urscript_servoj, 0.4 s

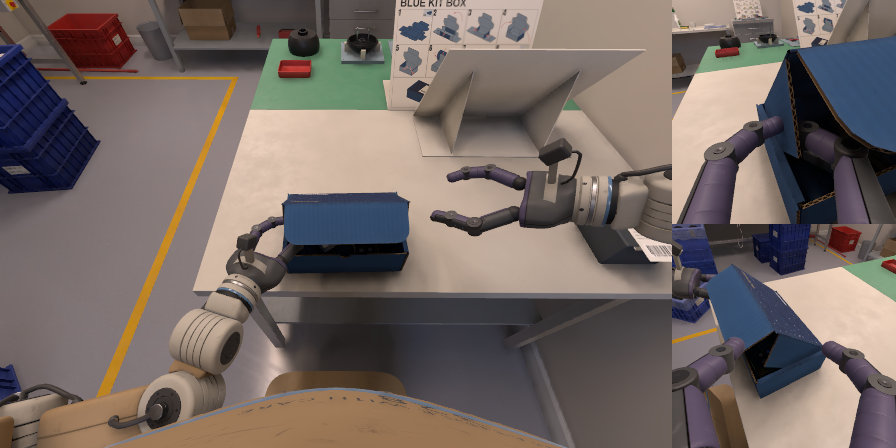R joints 56 77 -63 132 -25 3 166, 380 -176 1012, 42 80 -43, 89 -46 1, 70, tips 0 -44 146, 0 43 147. L joints 10 25 -76 124 61 -29 87, 401 92 912, 93 -30 -19, -31 -95 0, 0, tips 0 7 145, 0 -7 144. Torso joints 481. Base. Head 0 54. Camera 92 -2 1341, 58 0 -81, 0 -100 0
servoj([0.9730, 1.3465, -1.1008, 2.3054, -0.4447, 0.0580, 2.8890]) # right
rq_move(113) # right
set_thumb([0.000, -0.044, 0.146]) # right
set_index([0.000, 0.043, 0.147]) # right
servoj([0.1764, 0.4378, -1.3242, 2.1704, 1.0727, -0.5138, 1.5136]) # left
rq_move(255) # left
set_thumb([0.000, 0.007, 0.145]) # left
set_index([0.000, -0.007, 0.144]) # left
set_torso([0.481])
set_base([0.000, 0.000, 0.0000])
set_head([0.0011, 0.9496])

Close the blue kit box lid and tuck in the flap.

servoj([1.2497, 0.8987, -1.1860, 1.8486, -0.8144, 0.4712, 2.7129]) # right
rq_move(112) # right
servoj([0.1777, 0.4414, -1.3269, 2.1705, 1.0671, -0.5192, 1.5166]) # left
set_thumb([0.000, -0.015, 0.132]) # left
set_index([0.000, 0.020, 0.130]) # left
set_head([-0.0011, 0.9487])
